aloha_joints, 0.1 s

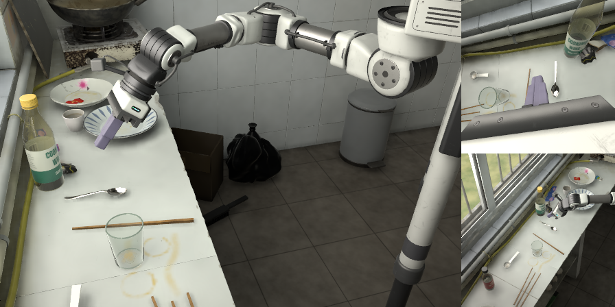R joints 23 90 -84 108 -109 62 39, 733 360 161, 36 52 -77, 78 -62 -6, 0. Torso joints 565. Camera 140 916 638, 40 -74 -54, -88 -48 1
[0.406, 1.570, -1.469, 1.880, -1.894, 1.074, 0.677, 0.00, 0.565]

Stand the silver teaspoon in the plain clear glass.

[0.397, 1.564, -1.485, 1.797, -1.768, 1.017, 0.263, 0.00, 0.565]
